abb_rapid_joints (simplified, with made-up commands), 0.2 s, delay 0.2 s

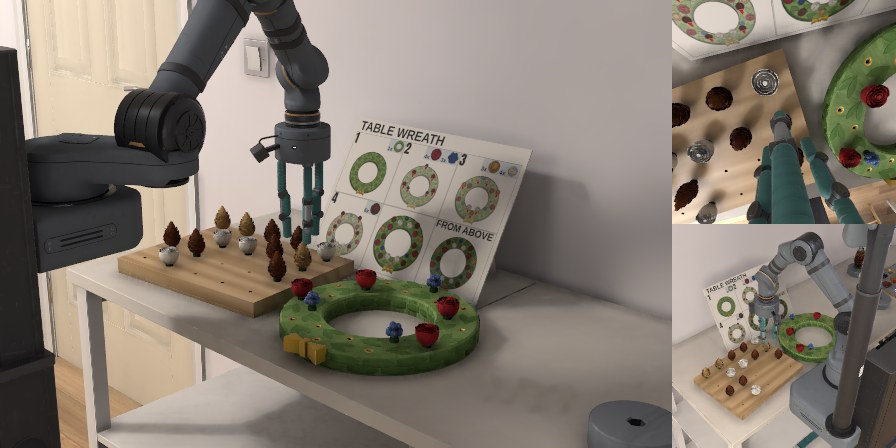R joints 54 -67 37 107 -11 42 -27, 509 -49 107, 0 0 -100, 49 -87 0, 45. Torso joints 785. Camera -645 -1271 649, 68 67 -30, 70 -71 1
MoveAbsJ [54.2,-66.7,37.0,107.1,-11.0,41.8,-27.4], v10, fine, tool0;
g_MoveTo 44.8;
Set_torso [785.2];

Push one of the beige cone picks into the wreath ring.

MoveAbsJ [54.6,-67.5,39.5,107.6,-10.1,38.0,-26.0], v100, fine, tool0;
